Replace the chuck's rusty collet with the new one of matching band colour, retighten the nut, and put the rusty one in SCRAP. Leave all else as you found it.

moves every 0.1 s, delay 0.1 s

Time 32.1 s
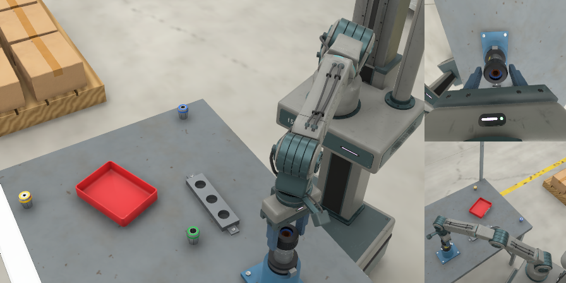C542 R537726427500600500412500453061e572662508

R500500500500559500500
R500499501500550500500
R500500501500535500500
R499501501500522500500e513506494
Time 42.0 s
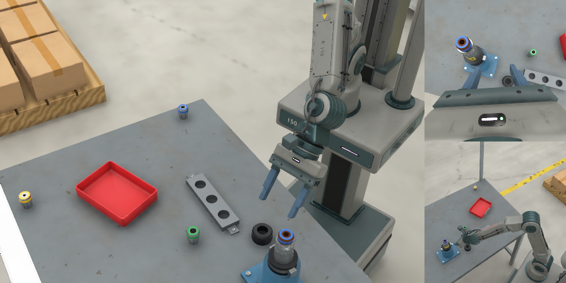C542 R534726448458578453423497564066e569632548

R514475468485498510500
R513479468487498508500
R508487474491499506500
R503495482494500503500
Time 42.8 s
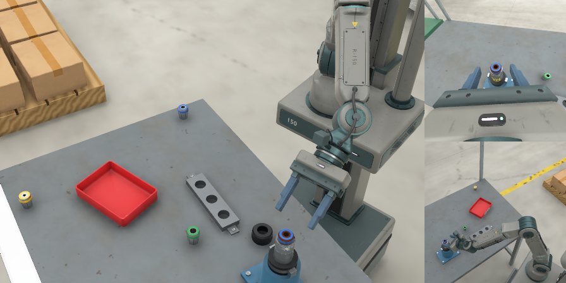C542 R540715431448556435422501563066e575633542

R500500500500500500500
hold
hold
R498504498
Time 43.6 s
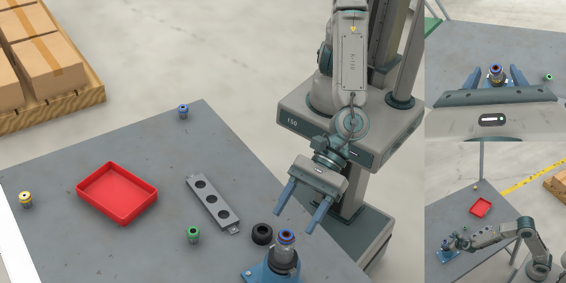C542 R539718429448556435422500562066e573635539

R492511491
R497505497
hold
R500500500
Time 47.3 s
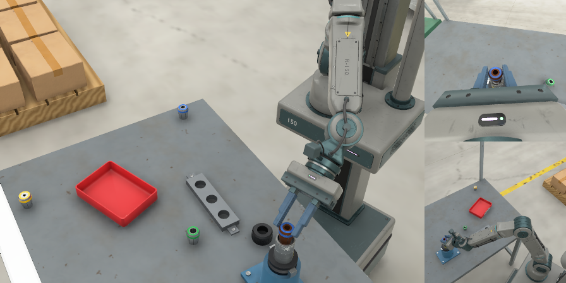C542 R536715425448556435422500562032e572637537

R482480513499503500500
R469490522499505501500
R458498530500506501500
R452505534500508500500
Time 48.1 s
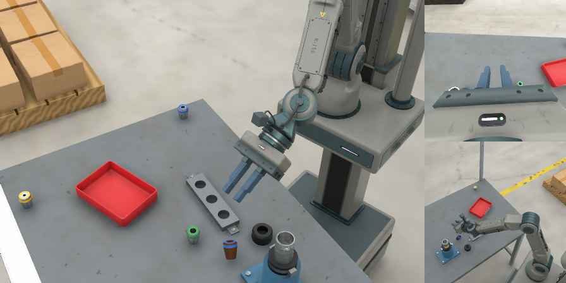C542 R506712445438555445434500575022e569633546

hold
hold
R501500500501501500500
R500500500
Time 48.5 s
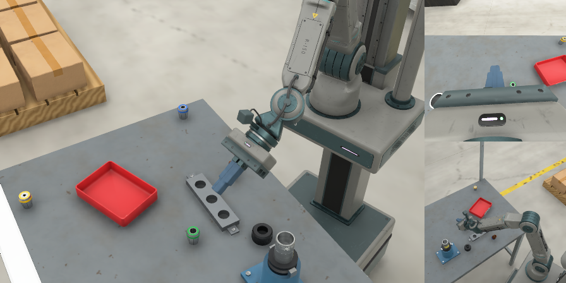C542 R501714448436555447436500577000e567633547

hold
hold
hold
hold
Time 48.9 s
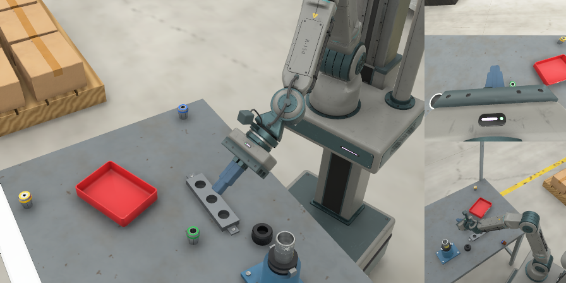C542 R501714448435556448437500578000e568633546

R500500501500500500540
R502502507500502500540
R505505515500504500540
R510512527500508500522
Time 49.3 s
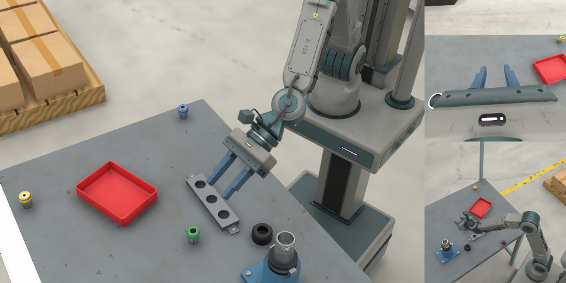C542 R502715450435556449438499579051e568633547

R513518538500513500500
R516524546500519500500
R517525549500522500500
R517526549500524499500
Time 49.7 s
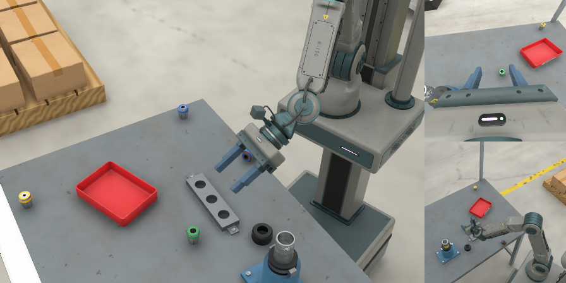C542 R507722465426556463455500589062e571631549

R516525548501525499500
R515525546501525499500
R516524544501525500500
R516524544500525500500
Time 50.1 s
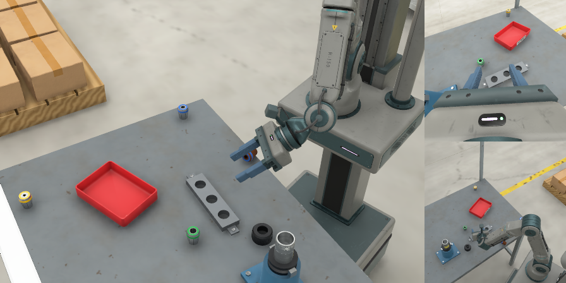C542 R513732485418557489487500599062e573632547

R516524544500525500500
R517525544500525499500
R518526546501525499500
R519527548501525499500
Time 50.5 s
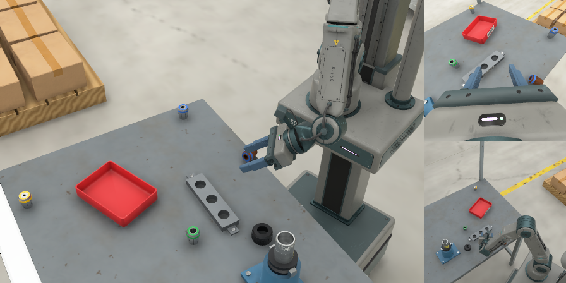C542 R519742503420557517521501598062e573634541

R519529549500525500500
R519529548500522500500
R517527544500518499500
R511521532500512499500
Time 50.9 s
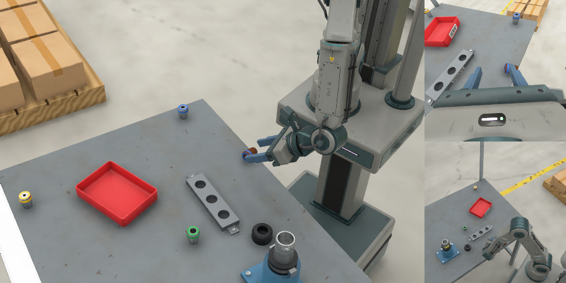C542 R527753522429557541550501586062e571639533

R505515520500507499500
R502508509
R501503504500501500500
hold
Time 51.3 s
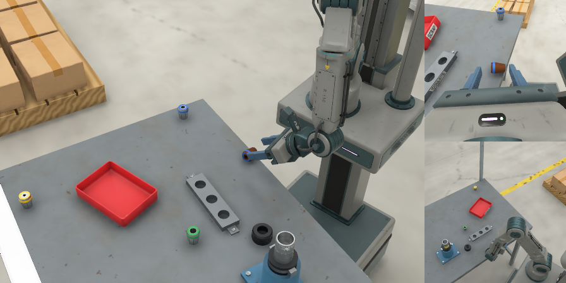C542 R529759529433557547558500581062e569642530

hold
R500499499
hold
hold
hold
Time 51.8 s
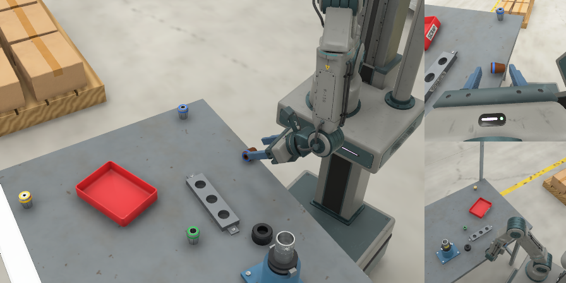C542 R529759529433557547558500581062e569642530

R498505504500502500500
R496510508500504500500
R492517510500504499500
R490521511500503500500
R490520510
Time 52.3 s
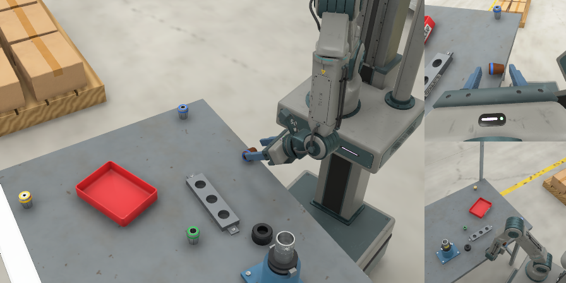C542 R527762532435558550561500579062e567644527

R493515507
R496507503
hold
R500500500
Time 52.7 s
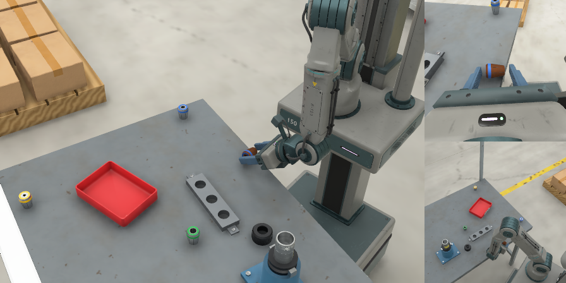C542 R524769535436557551562500578062e563649523

R500500500
R500500500500500499460
R500500500500500500460
R500500500500500500460
R500501500500500500490
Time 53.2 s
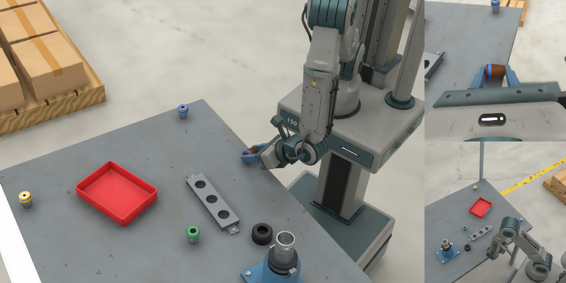C542 R524769535436557551562500578040e563649523

R500501500500500499490
R500501500500500500490
hold
hold
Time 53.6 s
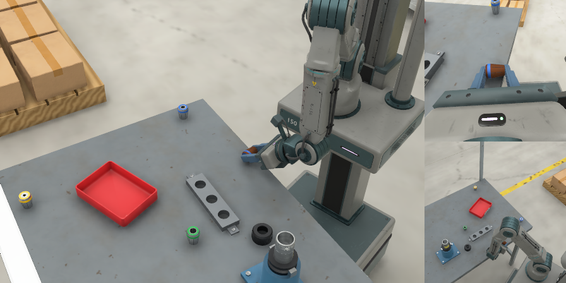C542 R524768535436557551562500578040e563649523

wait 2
R499495500500499499500
R497489499
R489482496500497499500
R478479491500495499500
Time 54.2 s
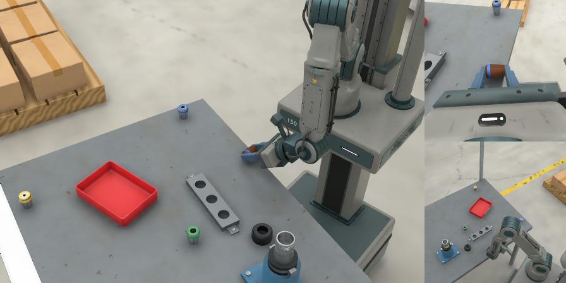C542 R523767534436558550562500579040e564647525

R465479486499493499500
R455481482499490499500
R450484480498488499500
R449487479498486498500
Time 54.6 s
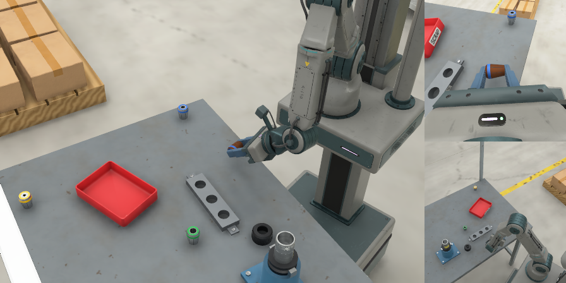C542 R511759529432559544554499584040e562642533

R448489478498485497500
R448490477499484497500
R448491477499483497500
R448493478499483497500
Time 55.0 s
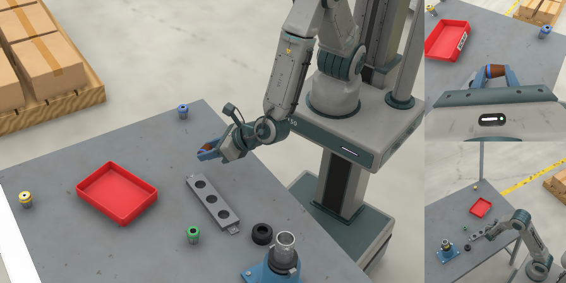C542 R490754520428563529536499593040e558640538

R448494478498483497500
R448495477498483497500
R448496477499483497500
R448497477500484497500
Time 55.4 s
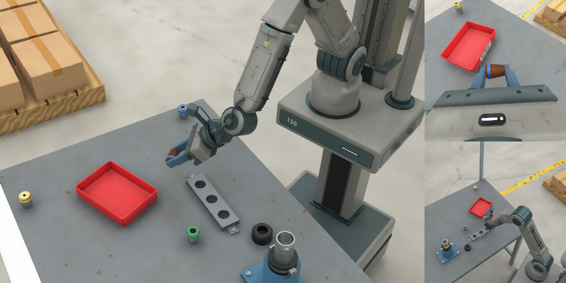C542 R469751511426566511514500599040e551642541

R448499477500486497500
R449500478499487497500e470518503
R452504480499489498500
R458507482499491499500
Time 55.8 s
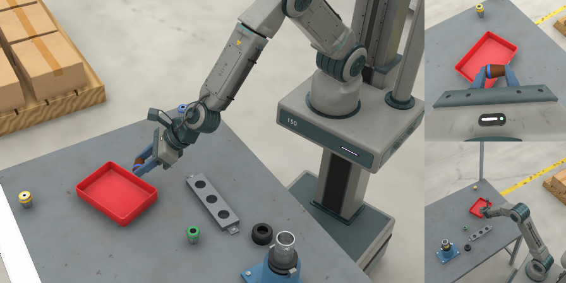C542 R448751502429570496494499600040e540648541

R471509486500493499500
R484509491
R494506497
R499503498499499500500
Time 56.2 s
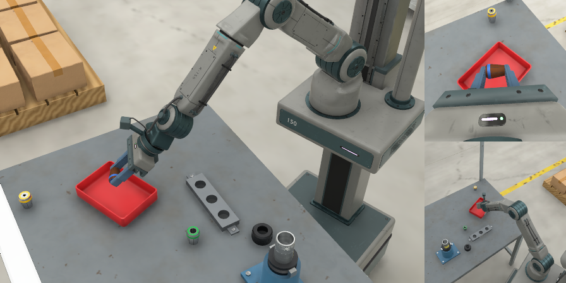C542 R435754496430571490484499599040e531655542

hold
hold
hold
R501504500
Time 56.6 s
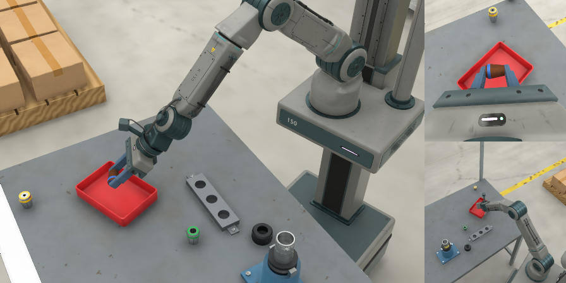C542 R435755496431571488484500599040e530656541

R501509500
R500518500
R500524500
R500524500
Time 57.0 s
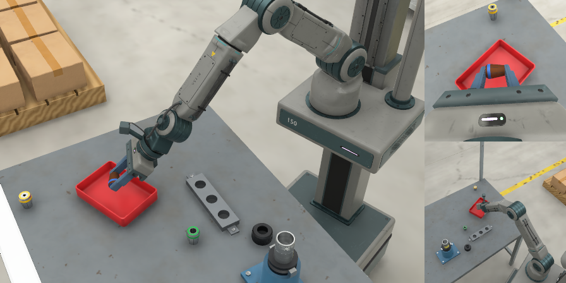C542 R435758496431571488484500599040e530658539

R501520500
R500514500
R500510501
hold
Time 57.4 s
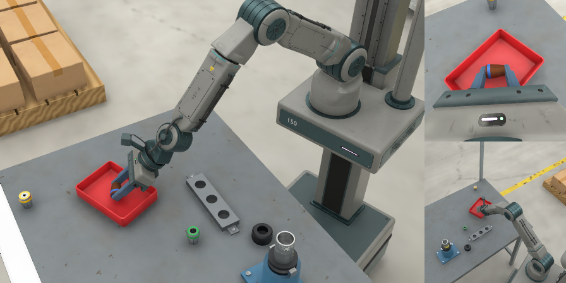C542 R435767496431571488483500599040e527663536

hold
hold
R501504501501500500522
hold
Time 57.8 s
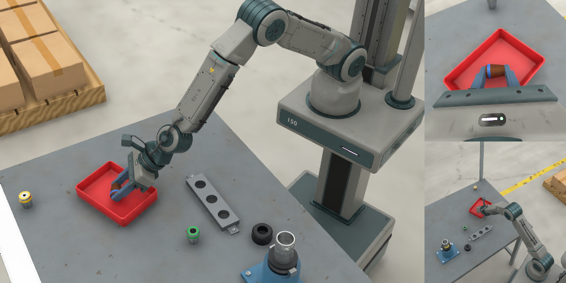C542 R435767496430570488484501599040e527663536

hold
hold
R500496500
R500490499
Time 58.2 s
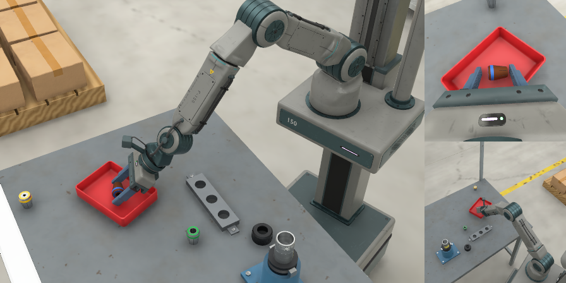C542 R435768496430570489484500599062e527663536

R500480500
R501471501500501500500
R504468508500502500500
R511471518500504500500
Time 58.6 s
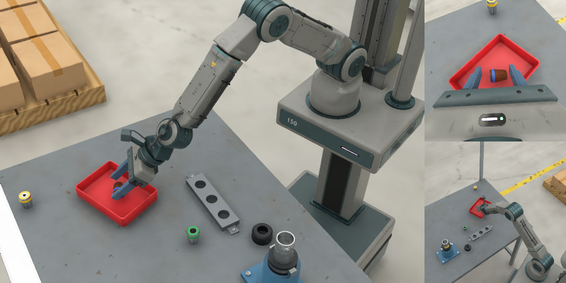C542 R435761496430570489484500599062e530659537

R518476531500507501500
R525482541500510502500
R529488547500511503500e522475516
R530492550500513503500
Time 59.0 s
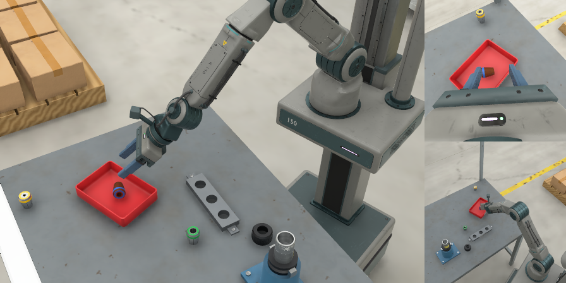C542 R441751507428569495493500600062e538649542

R529496552500514503500
R530498552501515503500
R531500552501516503500
R531501553501516503500
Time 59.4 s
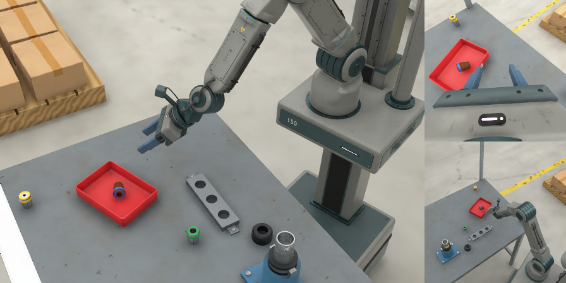C542 R453749528425566508511500599062e545641549

R530502553501515503500
R530503553501515503500
R530504552501515503500
R530506552502514502500
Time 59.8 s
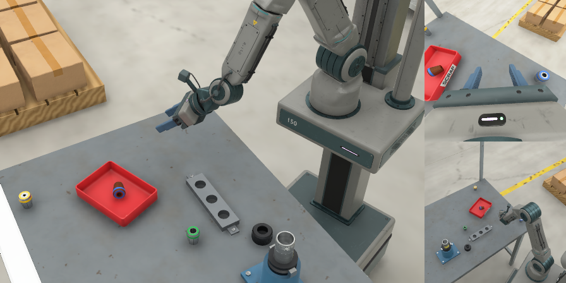C542 R465749549426563524532500595062e550637553

R528507550502512502500
R525508548501510502500
R520508538501507501500
R512507527501505501500
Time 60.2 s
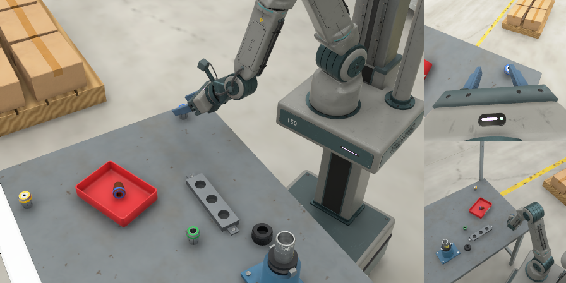C542 R476752569429560538547500588062e550635557

R505505514
R501503506
hold
hold
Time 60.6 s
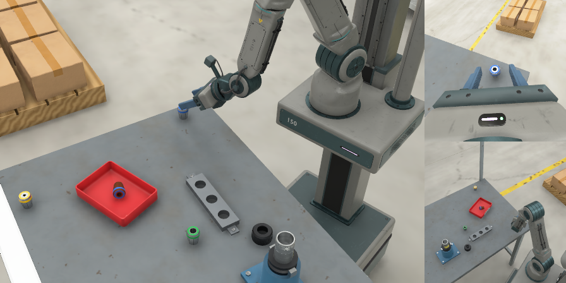C542 R479754577430559541551500586062e548636558

hold
hold
R498504501
R495508503
R490514504
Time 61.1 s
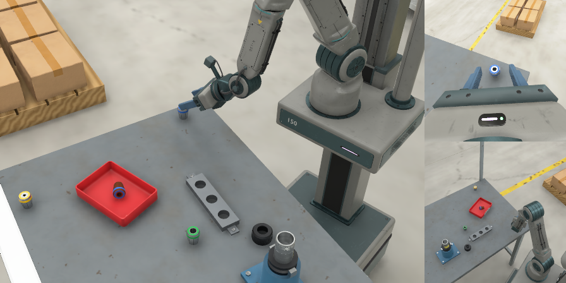C542 R479755577430559541551500586062e548637557

R488517505
R489516505
R492511504
R496505502
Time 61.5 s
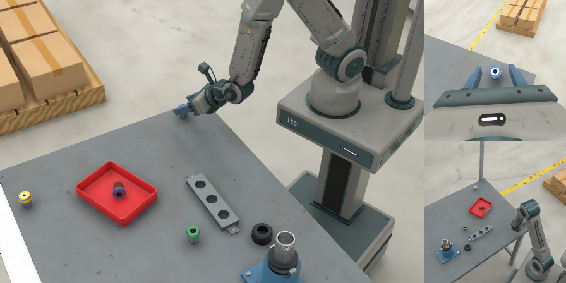C542 R474761579430559541551500586062e540641556

hold
hold
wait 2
R500500500500500499460
R500500500500500499460
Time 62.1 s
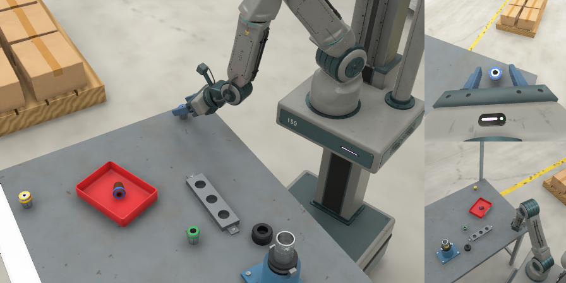C542 R474762579430559541551500586061e538643555

R500500500500500500460
R501500500500500500490
R500501500500500500490
R500501500500500500490
hold
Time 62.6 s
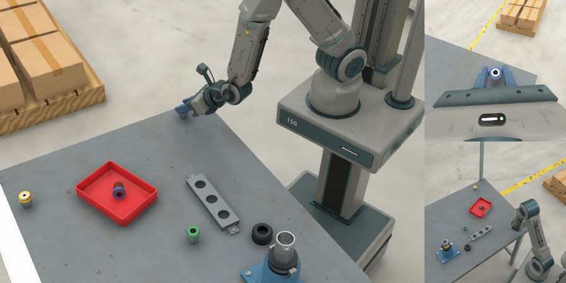C542 R474762579431559541551500586032e539642555

hold
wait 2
R500495499
R501488496499499500500
R505480486500497500500
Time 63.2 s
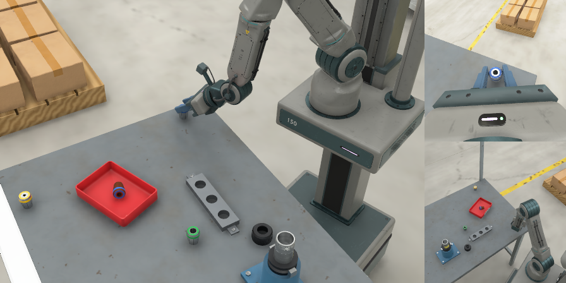C542 R474761579431559541551500586032e539642555

R510476474500495500500
R514475460500492500500
R517475452500490500500
R519476448500488500500
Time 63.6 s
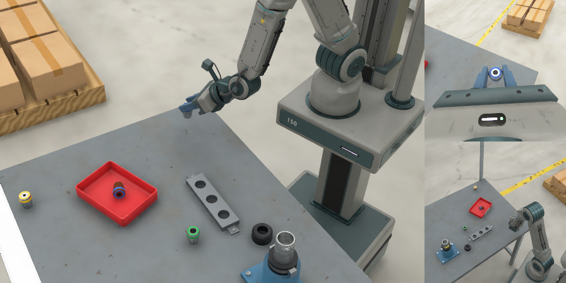C542 R478751567428559535543500590032e550636557

R519477446500487500500
R518478446500486500500
R518479445500485501500
R519480445500484501500
